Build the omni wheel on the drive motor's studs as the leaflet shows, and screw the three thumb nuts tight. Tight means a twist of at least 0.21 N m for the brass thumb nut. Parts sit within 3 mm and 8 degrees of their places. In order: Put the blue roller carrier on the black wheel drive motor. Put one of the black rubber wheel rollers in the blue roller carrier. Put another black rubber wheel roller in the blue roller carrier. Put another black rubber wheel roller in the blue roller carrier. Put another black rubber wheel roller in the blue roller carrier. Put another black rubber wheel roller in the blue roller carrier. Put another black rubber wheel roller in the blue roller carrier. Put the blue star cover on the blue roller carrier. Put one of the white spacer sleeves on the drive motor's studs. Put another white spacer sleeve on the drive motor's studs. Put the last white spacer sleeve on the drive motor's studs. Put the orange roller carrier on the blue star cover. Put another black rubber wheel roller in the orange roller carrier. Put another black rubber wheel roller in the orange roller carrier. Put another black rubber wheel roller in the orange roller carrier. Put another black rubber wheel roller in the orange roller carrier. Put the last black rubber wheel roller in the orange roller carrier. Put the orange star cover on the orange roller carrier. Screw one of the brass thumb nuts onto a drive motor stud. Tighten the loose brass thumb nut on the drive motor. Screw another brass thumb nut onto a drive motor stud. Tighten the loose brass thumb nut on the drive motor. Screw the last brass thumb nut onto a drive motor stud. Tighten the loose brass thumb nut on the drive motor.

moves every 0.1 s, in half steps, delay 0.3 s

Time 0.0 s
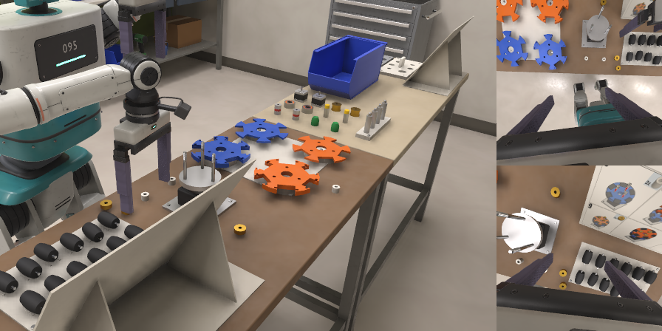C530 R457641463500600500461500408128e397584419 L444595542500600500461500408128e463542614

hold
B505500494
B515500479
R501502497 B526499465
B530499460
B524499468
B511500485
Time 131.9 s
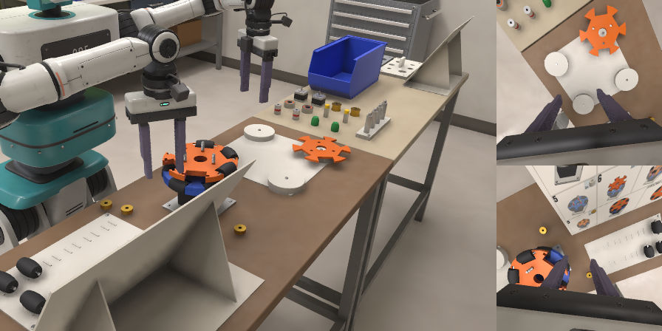C530 R465629463501600500408501460055e404575419 L514623570500600500555500416087e478570634

R427534453501536502500
R427534453501536502500
R425534454499536503500
R425534454499536503500
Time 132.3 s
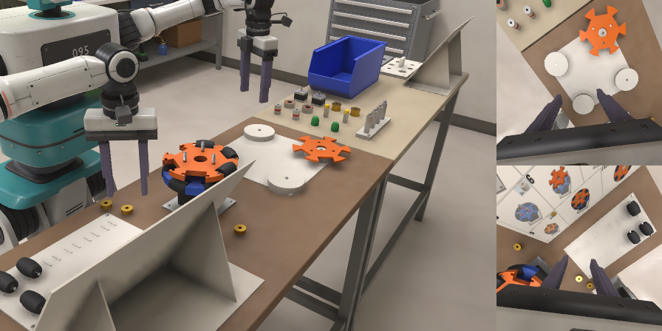C530 R448636453501600500401501487055e387579409 L514623570500600500555500416087e478570634

R425532454500536500500
R425532454500536500500
R425534454501536502500
R427534453499536503500
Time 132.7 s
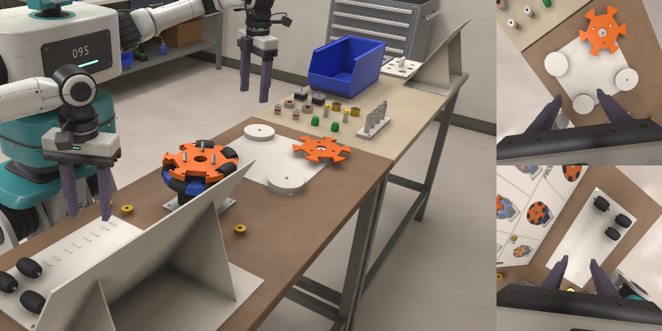C530 R431644442500600500401500516055e367584404 L514623570500600500555500416087e478570634

R431530458499534503500
R450524470500524500500
R469516479500514500500
R485508491
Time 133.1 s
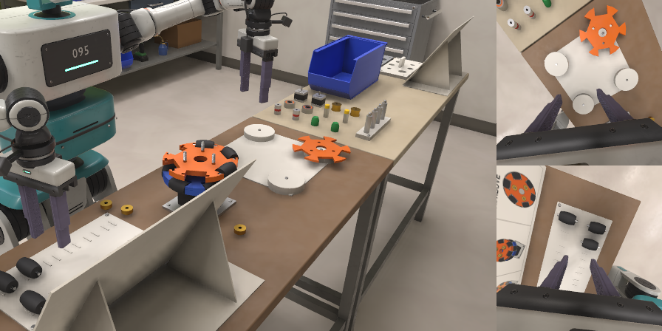C530 R414651432500600500410500543055e344587405 L514623570500600500555500416087e478570634

R497502497498502501500
hold
hold
R500512500
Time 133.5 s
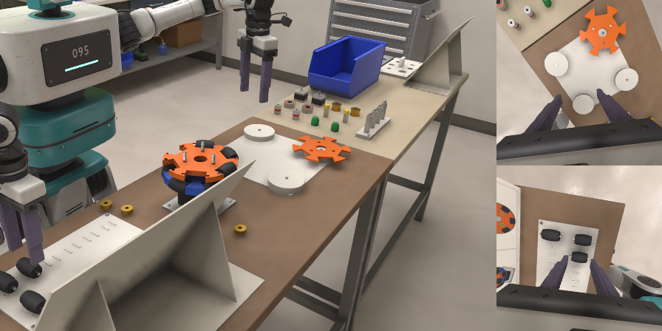C530 R407655427500600500416500554055e334588408 L514623570500600500555500416087e478570634

R500524500
R500528500
R501526502
R500516500
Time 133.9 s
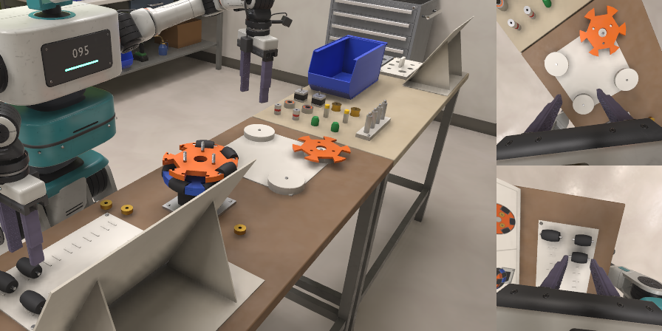C530 R406656427500600500416500554055e334588408 L514623570500600500555500416087e478570634

hold
hold
R500500500500500500479
hold
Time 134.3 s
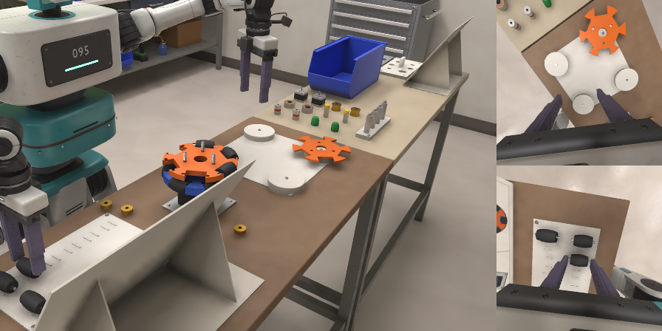C530 R406661427500600500416500554055e334589407 L514623570500600500555500416087e478570634

hold
hold
hold
hold
hold
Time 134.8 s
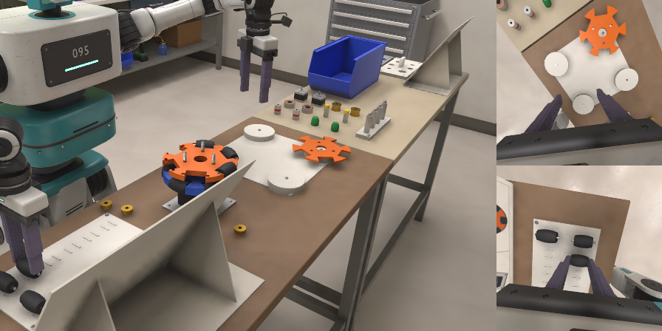C530 R406661427500600500416500554043e334589407 L514623570500600500555500416087e478570634

hold
R503480503500498500500
R510460513500494500500
R528450538502480499500
R548450560501466502500e576484480 Le500500500
R557452571501458502500e600476480
R560452577500456500500
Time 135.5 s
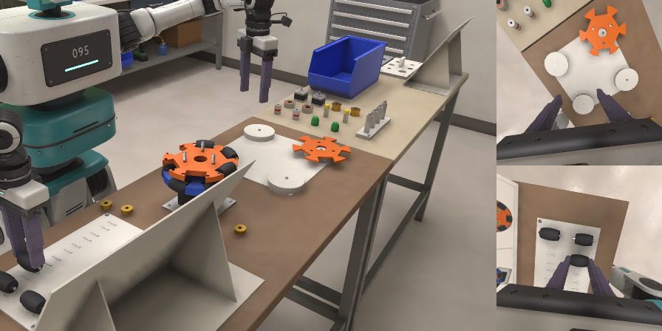C530 R407657428500600500415500553043e335588407 L514623570500600500555500416087e478570634

R560454578502456499500
R560454578502454499500
R560454578500454500500
R560454578500456500500
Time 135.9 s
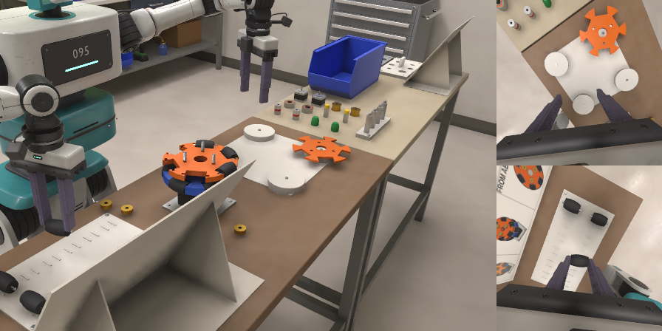C530 R419646443500600499403500525043e356584403 L514623570500600500555500416087e478570634

R560454578502456499500
R562454578502456499500e595466542
R562454578502456499500
R561456580502454499500
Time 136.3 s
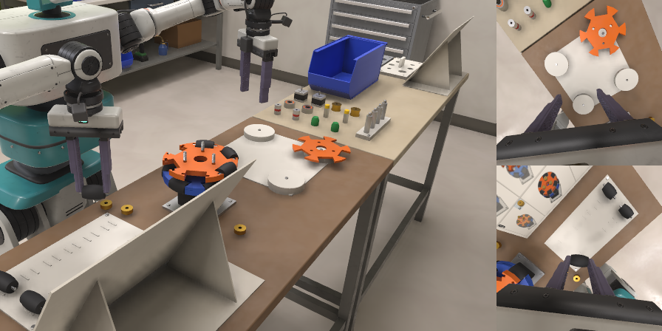C530 R433636461499600499401499490043e382578407 L514623570500600500555500416087e478570634

R562464582501454497500
R564472581501452497500
R566482582501452497500
R566494582499452498500
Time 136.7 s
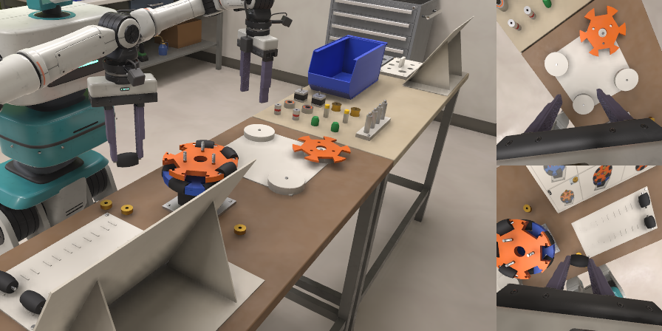C530 R446625478499600500410499456043e404571419 L514623570500600500555500416087e478570634

R558514573499458498500
R544530555501468497500
R524538531501482497500
R508536509
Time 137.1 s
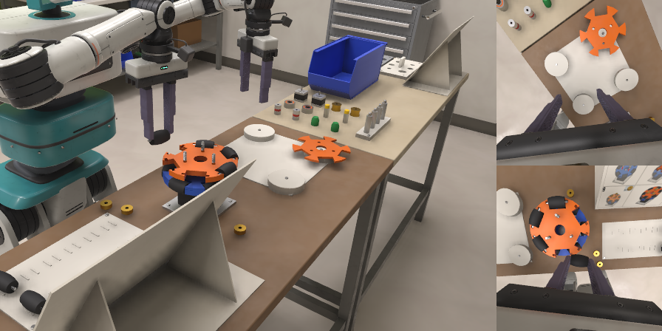C530 R461621497499600500433499426043e421569436 L514623570500600500555500416087e478570634

R502522499502500499500
R501508497
hold
hold
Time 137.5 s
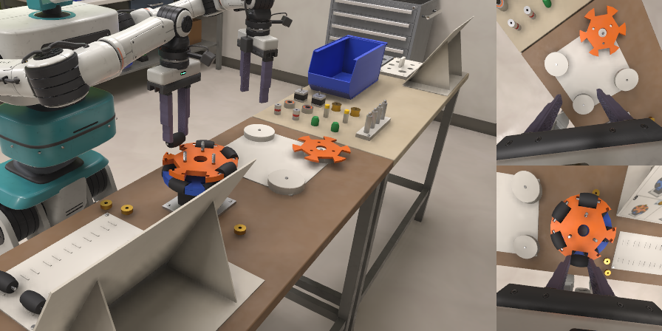C530 R467628505500600499445499416043e426573444 L514623570500600500555500416087e478570634

R500506500
R500510500
R500516500
R500518500
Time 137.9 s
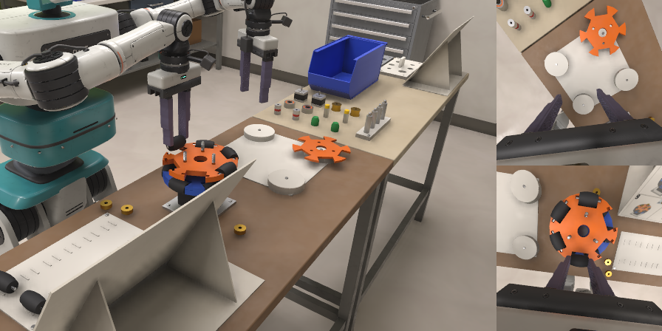C530 R467629505500600500445500417043e426574443 L514623570500600500555500416087e478570634

R500518500
R500514500
R500508500
hold
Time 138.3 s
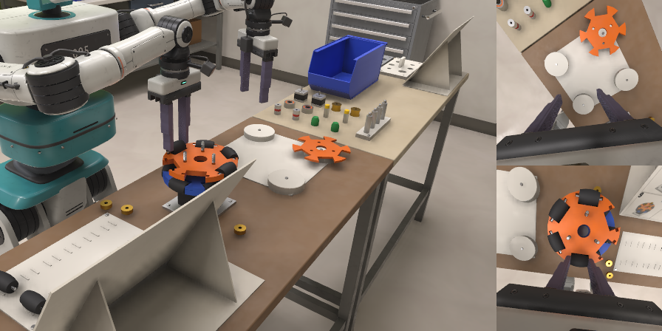C530 R467633505500600500445500417043e426575443 L514623570500600500555500416087e478570634

hold
R499500498500500500512
hold
R500500500
hold
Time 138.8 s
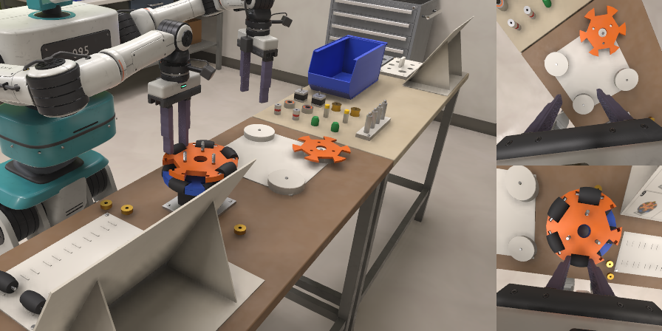C530 R467634505500600500445500417043e426576443 L514623570500600500555500416087e478570634

hold
hold
R500498500
R499480498
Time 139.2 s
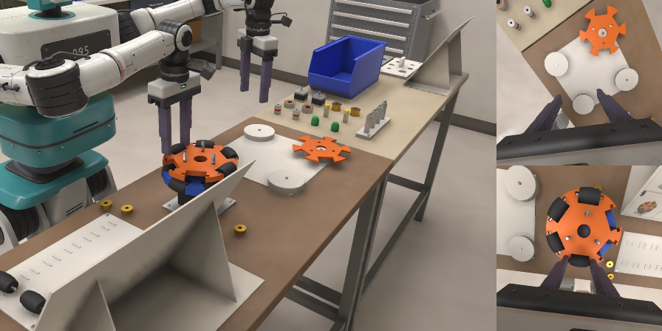C530 R467634505500600500445500417055e426576442 L514623570500600500555500416087e478570634

R497460493500502500500
R485448471500512500500
R473450448500524500500
R465470430500532500500e452480440
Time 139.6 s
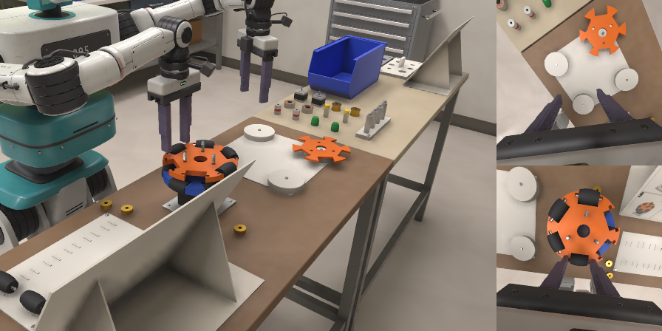C530 R467631505500600500445500417055e426575443 L514623570500600500555500416087e478570634

R461490421500536500500
R460502417501536502500
R458506418501536502500
R458512418499538503500
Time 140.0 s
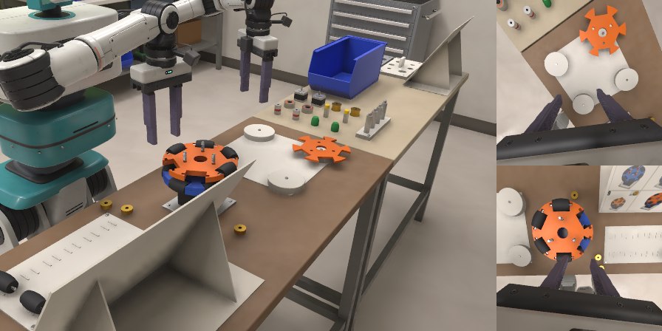C530 R461623492501600500429501429055e419570434 L514623570500600500555500416087e478570634

R460516417499538503500
R460522417498536501500
R458528418498536501500
R458530418499538503500
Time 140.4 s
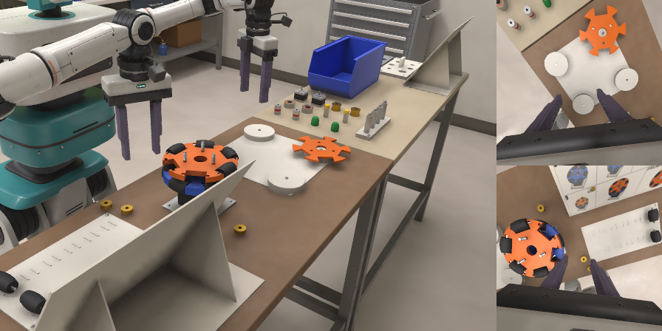C530 R452625474500600501412501452055e405572419 L514623570500600500555500416087e478570634

R459530415499538503500e418516466
R460532417500536500500e414514472
R460530417500536500500
R458532418498538501500
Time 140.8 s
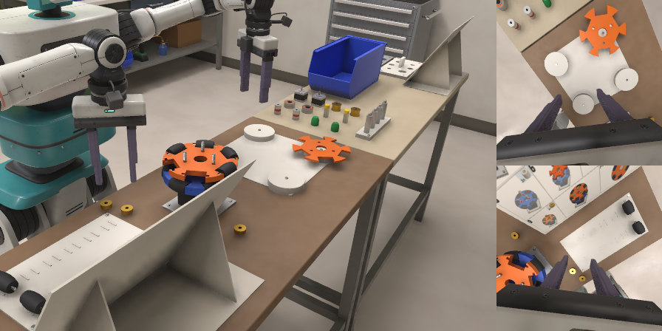C530 R442631455500600500402500480055e388577409 L514623570500600500555500416087e478570634

R460532417498538501500
R460532417498536501500
R460530417498536501500
R458530418500538500500
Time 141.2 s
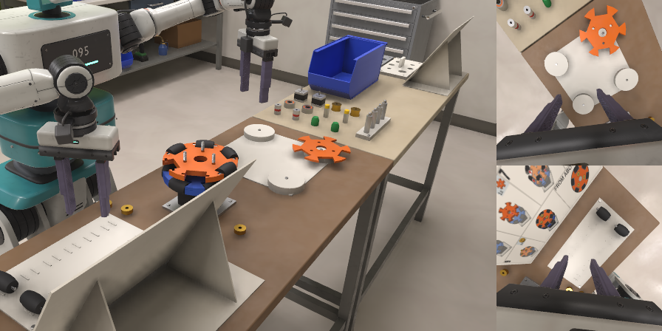C530 R433638437500600500400500509055e368581404 L514623570500600500555500416087e478571634

R460530417500538500500
R461532421498534501500
R465534430498530501500
R478538455498520501500
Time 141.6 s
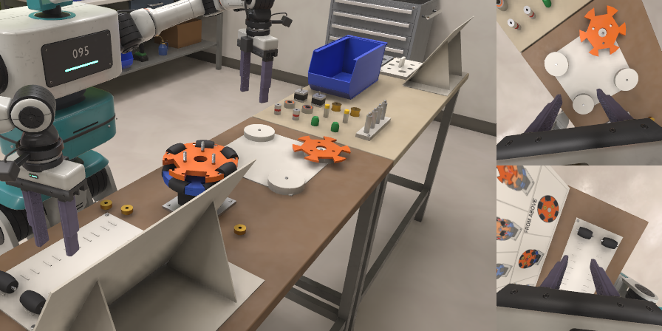C530 R424645418500600501407500537055e352585404 L514623570500600500555500416087e478571634

R489538481500510500500
R497524493
hold
hold
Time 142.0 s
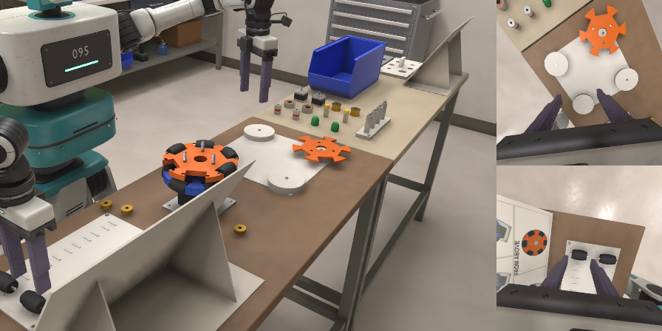C530 R417653405500600500416500554055e343588405 L514623570500600500555500416087e478571634

hold
hold
R503512501
R501524502
R500528500
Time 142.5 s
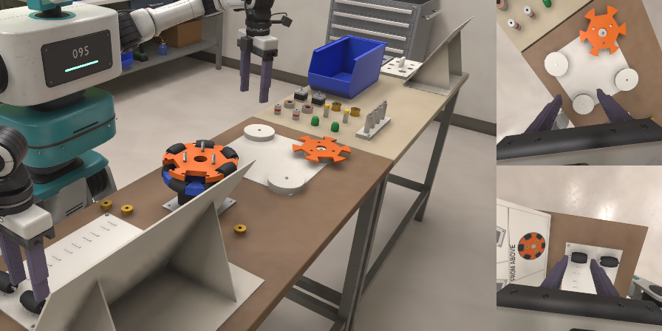C530 R417655405500600500416500555055e342588405 L514623570500600500555500416087e478571634

R500526500
R500516500
hold
hold
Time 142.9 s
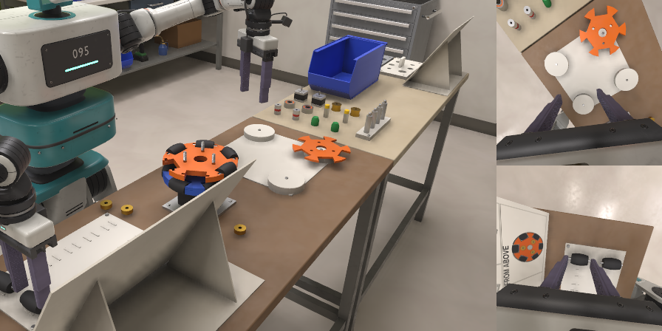C530 R417660405500600500416500555055e342589405 L514623570500600500555500416087e478571634

R500500500500500500479
hold
hold
hold
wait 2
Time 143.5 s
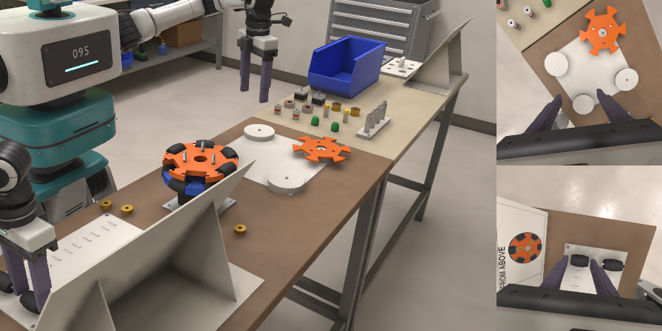C530 R417661405500600500416500555053e342589405 L514623570500600500555500416087e478570634

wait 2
R502480504
R508460509500498500500e507486497
R529452531500492500500e529486492
R549452553500488500500e555488491
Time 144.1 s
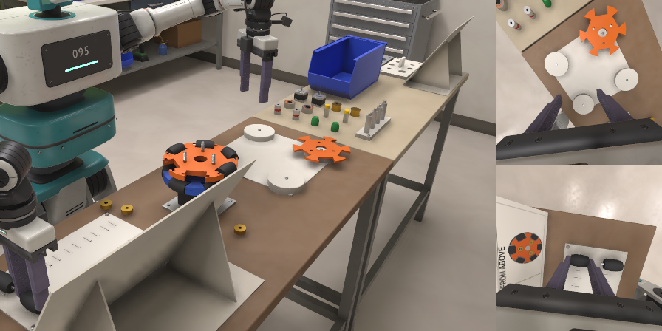C530 R417661405500600500416500555043e342589405 L514623570500600500555500416087e478571634

R560454568498486501500e573486492
R564456572500486500500
R565460574500484500500
R567460573500484500500
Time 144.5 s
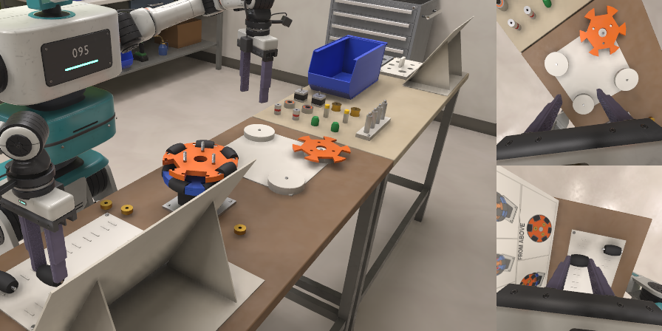C530 R425650414500600500413500549043e349587404 L514623570500600500555500416087e478570634

R567460573502484499500
R567460573502486499500
R567458573500486500500e589474524
R567460573499484498500e585472531
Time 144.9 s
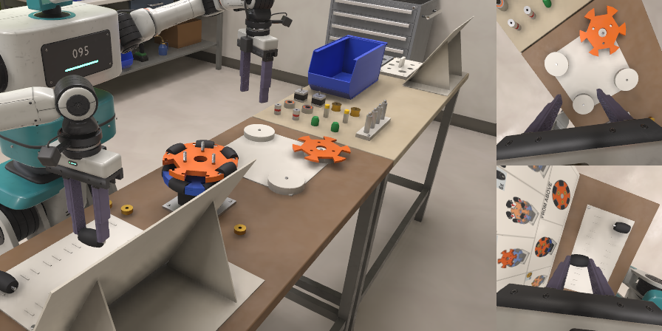C530 R440641430500600500408500538043e368583404 L514623570500600500555500416087e478570634

R567460573501484497500e584474538
R566460572502484499500e583474545
R567460573500484500500e576472550
R567460573499486498500
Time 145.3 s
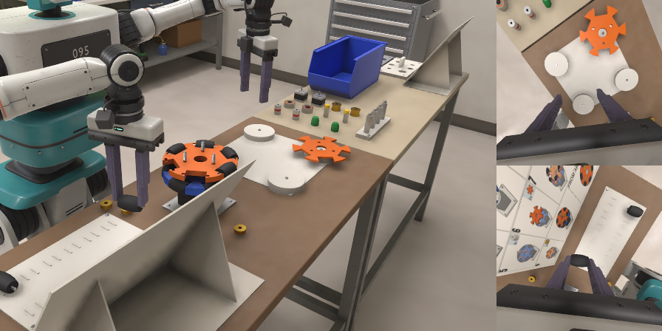C530 R455632447500600500404500527043e388578409 L514623570500600500555500416087e478570634

R568466575501484497500
R567478573501484497500
R558504562499486498500
R544528546499490498500
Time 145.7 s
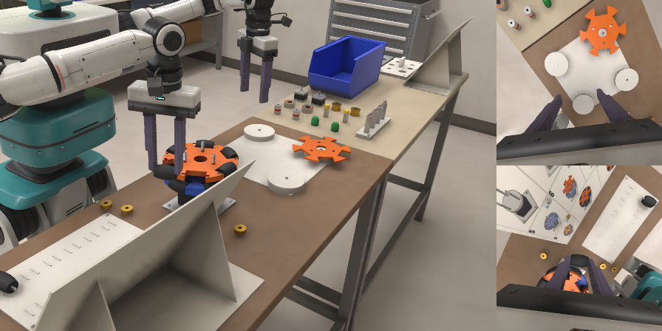C530 R470623463499600500401499515043e407572421 L514623570500600500555500416087e478570634

R524538525
R508536508
R501522502
hold
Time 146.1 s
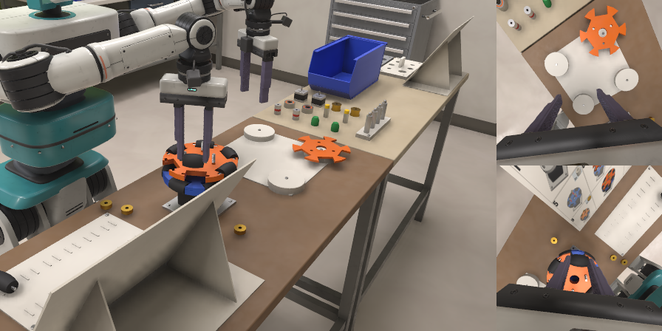C530 R481625476499600500400499506043e420571434 L514623570500600500555500416087e478570634

hold
R499500498500498500500
R501502497
R501510497
R500518500
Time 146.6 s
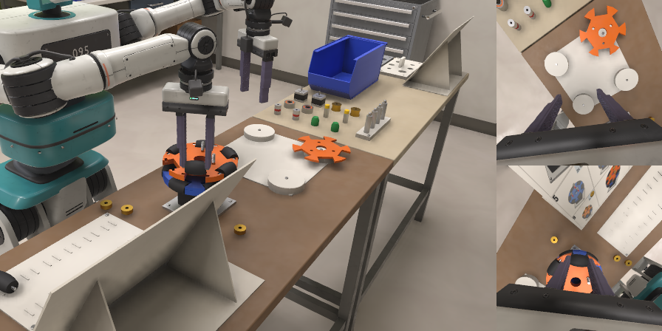C530 R482629476500600500400500506043e420574434 L514623570500600500555500416087e478570634

R498522501
R500522500
R500514500
hold
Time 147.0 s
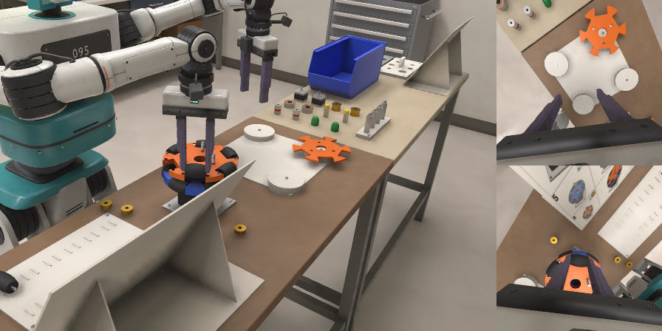C530 R482631476500600500400500505043e420575434 L514623570500600500555500416087e478570634

hold
R500500500500500500512
hold
hold
hold
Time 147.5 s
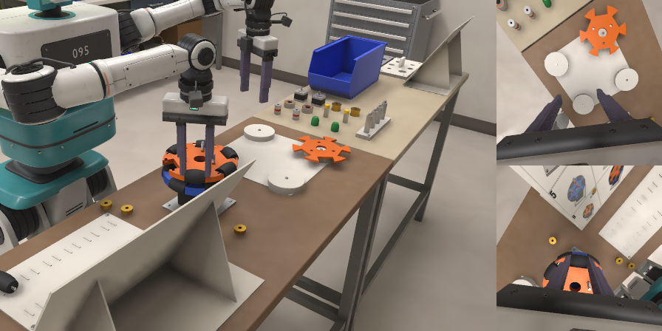C530 R482634476500600500400500505043e420576434 L514623570500600500555500416087e478570634

hold
hold
R500498500
R500484500
R497472497500502500500
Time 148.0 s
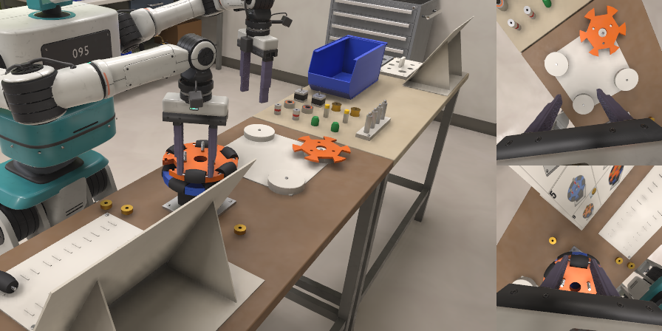C530 R482634476500600500400500505055e420576434 L514623570500600500555500416087e478570634

R478476484500504500500
R455490467500508500500
R435502452500510500500
R421510445501512502500
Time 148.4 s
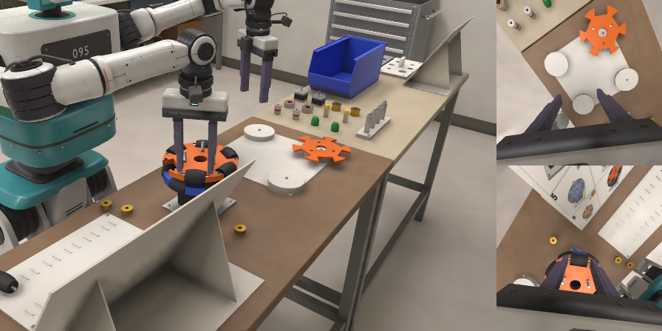C530 R481631476500600500400500506055e420575434 L514623570500600500555500416087e478570634

R418520442501514502500
R418528442501514502500
R418530442501514502500
R418530442501514502500
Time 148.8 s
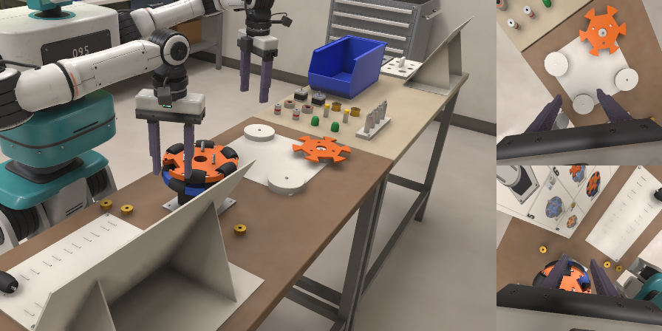C530 R468631466501600500401501513055e408575422 L514623570500600500555500416087e478570634

R418530442499514503500e406514460
R417530440499514503500e403512468
R420528441501514502500e400516476
R420528441501514502500e397516484
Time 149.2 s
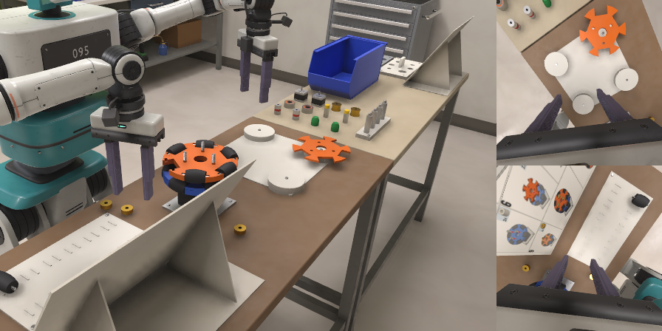C530 R450637453501600500403501524055e389580409 L514623570500600500555500416087e478570634

R418530442499512503500
R418530442499512503500
R419528444501514502500
R421528443500514500500
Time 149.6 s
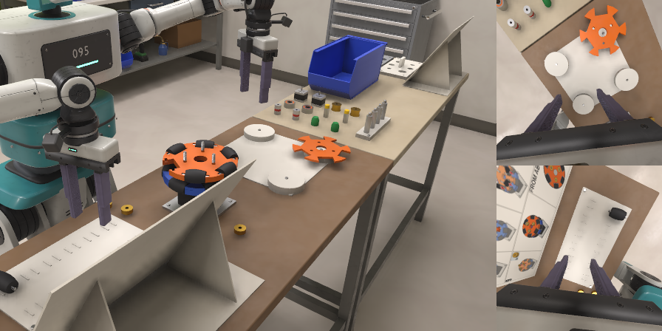C530 R432644440501600500406501534055e366583403 L514623570500600500555500416087e478571634

R420528441498514501500
R423528444499512503500
R440522458501510502500
R459514472500508500500
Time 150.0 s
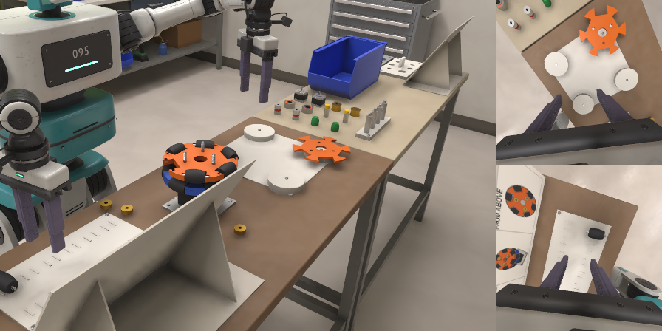C530 R413650427501600500410501544055e341587405 L514623570500600500555500416087e478571634

R480506485
hold
hold
hold
